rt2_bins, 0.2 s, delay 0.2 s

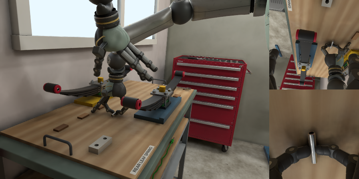R 626 -71 16, 2 -1 -100, 100 9 2, 6, tips 0 -14 128, 23 94 137, 0 9 130, -23 102 130. L 505 117 236, 0 -42 -91, 100 7 -3, 126, tips 0 76 145, 23 -102 130, 0 -74 147, -23 -103 129. Base. Camera 226 620 343, 40 -88 -26, -91 -42 5

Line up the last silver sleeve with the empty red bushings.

0 129 128 142 128 128 128 255 128 130 128 128 128 128 128 128 128 128 124 131 128 128 128 128 128 128 0 128 128 128 128 128 128 128 128 128 128 128 128 128 128 128
